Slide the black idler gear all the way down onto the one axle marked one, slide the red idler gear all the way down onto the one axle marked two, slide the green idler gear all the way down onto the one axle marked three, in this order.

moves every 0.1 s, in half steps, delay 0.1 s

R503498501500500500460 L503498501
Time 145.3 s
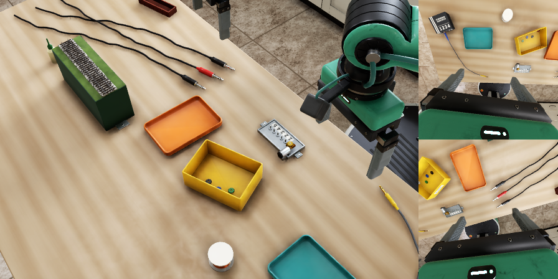C553 R488671459499600501451499587110e514629547 L541650356499600500451499587110e632609338

R503500495500502500460
R503506484500508500460
R504516467503516501460
R506524448504524501460
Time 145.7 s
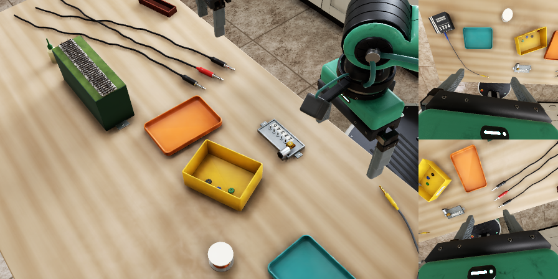C553 R488672457499600501455499589058e514630545 L541650356499600500451499587110e632609338

R507528432504532501471
R507532426504534501500
R509534425504536501500
R509534425504536501500
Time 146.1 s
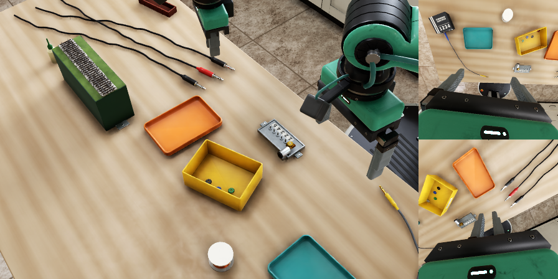C553 R489679442500600505476495597018e513632531 L541650356499600500451499587110e632609338

R509534425504536501500
R507532426504534501500
R507532426503534501500
R507532426503536501500
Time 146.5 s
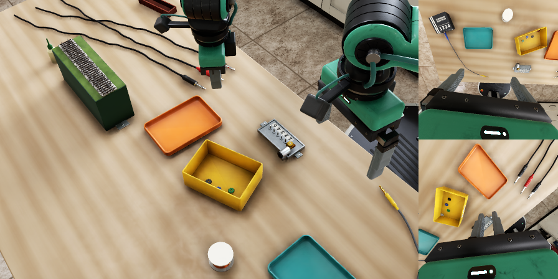C553 R490687426502600508502492600018e516634513 L541650356499600500451499587110e632609338

R507534426504536501500
R507534424504534501500
R507532424503534501500
R507532426503536501500
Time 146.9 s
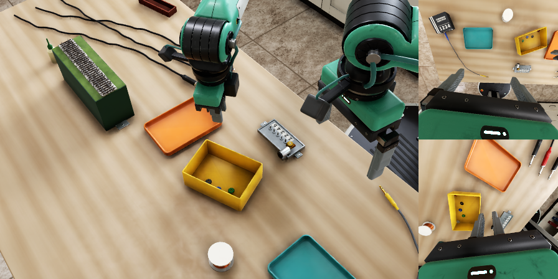C553 R491694410505599511528488595018e522638493 L541650356499600500451499587110e632609338

R506534435503532501500
R506536449503524501500
R505536463501518502500
R504534480499510503500
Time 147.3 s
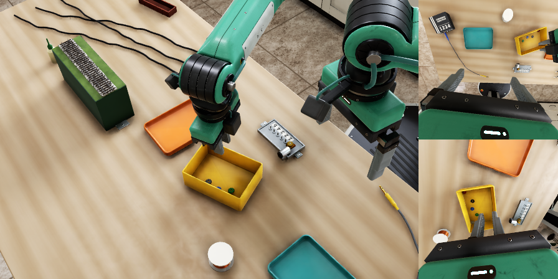C553 R493702396508599512547486587018e536641471 L541650356499600501451499587110e632609338

R503528495499504503500e563516441
R500514506e542510463
hold
R505498509
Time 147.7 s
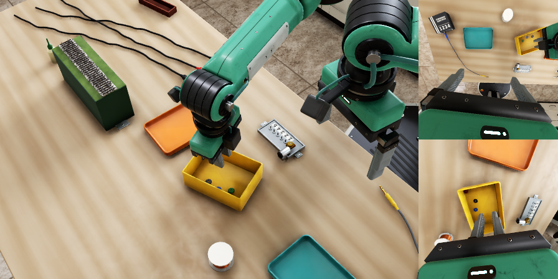C553 R492708394508599512551486585018e548644459 L541650356499600501451499587110e632609338

hold
hold
hold
R504508511499500503500e464508533
R506520517497500503500e434514568
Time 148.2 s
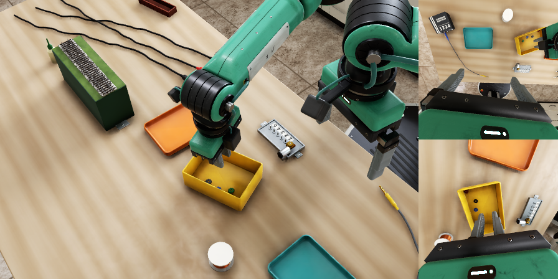C553 R492708393507599512550486585018e549644458 L541650356499600501451499587110e632609338

R506536523494500502500e440526566
R504544520494500500500
R507550515496500501500
R508550512
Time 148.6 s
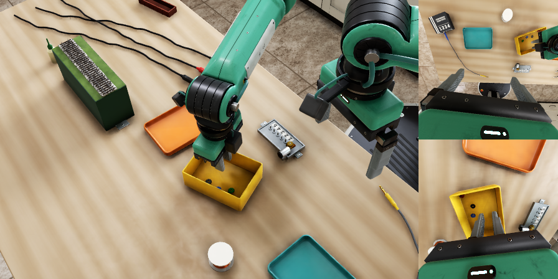C553 R492716396505599509551490586018e537648471 L541650356499600500451499587110e632609338

R512532517501500497500
R513512525503500497500
R513498527503500497500
R515496527503500497500
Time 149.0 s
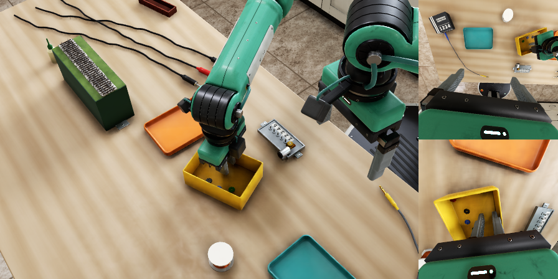C553 R494722400506599510550488586018e534652475 L541650356499600501451499587110e632609338

R514496525
R514498525502500499500
R514498525
R514498523
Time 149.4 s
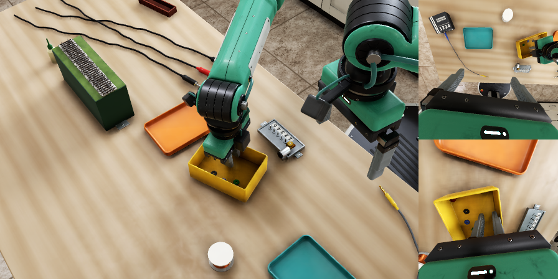C553 R497722404506599512550486585018e530652482 L541650356499600501451499587110e632609338

hold
hold
hold
R501498504
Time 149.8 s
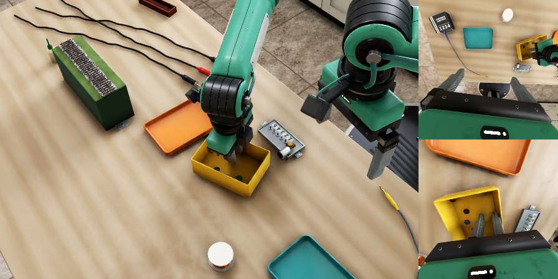C553 R498722406507599512550486585018e528652486 L541650356499600501451499587110e632609338

hold
R496498501498500501500
R485498492494502502500
R472498484491504505500
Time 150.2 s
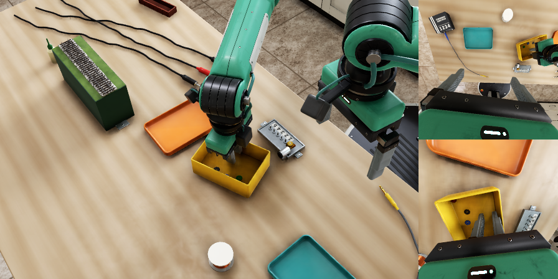C553 R497722406506599511551487585018e528652486 L541650356499600501451499587110e632609338

R458498476488506508500
R456496475486506509500
R464496480488504508500
R480496490492502507500
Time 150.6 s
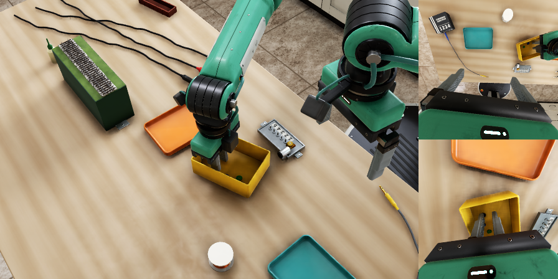C553 R489722400502600503554497584018e530652482 L541650356499600501451499587110e632609338

R491498499
hold
hold
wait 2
R503496503
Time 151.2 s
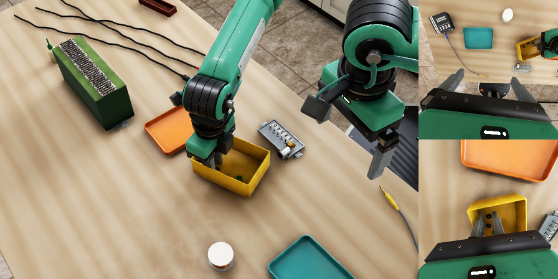C553 R487722399500600500555500584018e531652481 L541650356499600501451499587110e632609338

R504496505
hold
R502496506
hold
hold
